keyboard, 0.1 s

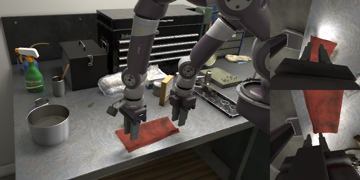R 191 524 731, -1 100 0, -52 -1 86, 28. L 8 518 634, -1 100 1, -56 -1 83, 28. Camera 1483, 2 48 88, 100 -4 0

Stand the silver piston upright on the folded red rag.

R> d13 r15 w4 L> d3 r8 w17 q4 z9
